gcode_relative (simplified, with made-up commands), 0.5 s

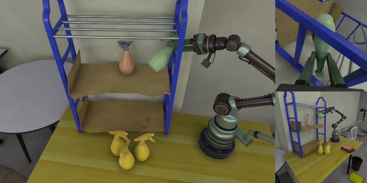R 160 -262 514, 49 -81 -33, 55 0 84, 29. Camera 677 314 982, -38 -62 -69, -85 52 0

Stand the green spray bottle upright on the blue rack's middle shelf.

G91 G1 X0.4 Y-30.3 Z-10.5 A-10.6 B17.3 C2.7 S26.1
